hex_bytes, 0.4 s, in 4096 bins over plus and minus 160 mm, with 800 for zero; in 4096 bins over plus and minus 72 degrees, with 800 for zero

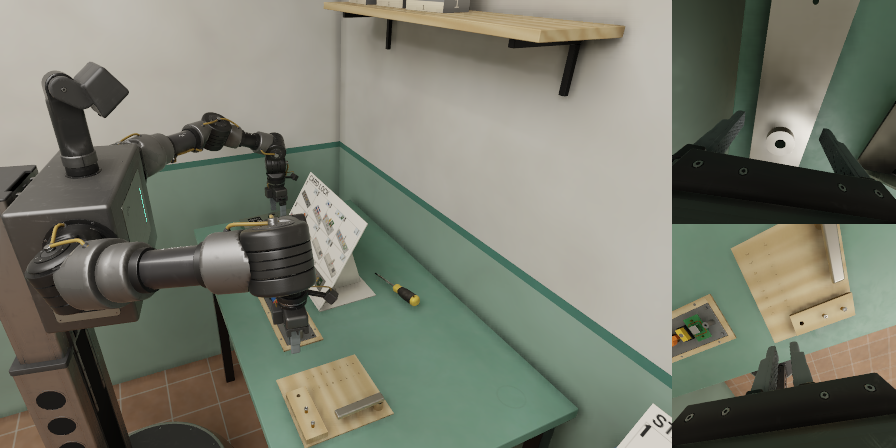R -90 731 775, 0 100 1, 27 0 -96, 18. L -224 830 1614, 0 100 -1, 45 -1 -90, 104. Base. Camera 874, 0 48 88, 100 -1 0

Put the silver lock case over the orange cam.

800800800800800800D6B8007FB8B38008008000E5800800800
